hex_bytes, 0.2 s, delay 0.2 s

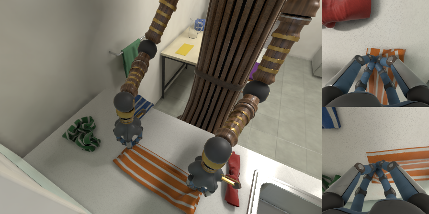R -154 740 413, -5 100 -8, 13 -8 -99, 2, tips 0 -7 178, 14 -1 180, 0 14 180, -14 -1 181. L 166 744 213, -4 100 -8, 26 -6 -96, 1, tips 0 10 179, 11 1 179, 0 -11 179, -13 -4 178. Camera 1701, 0 75 67, 100 0 0

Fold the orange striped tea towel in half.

83B7B381E840841801FFF8008008008008008008008008008008008008357CE830838835800FFF800800800800800800800800800800800800
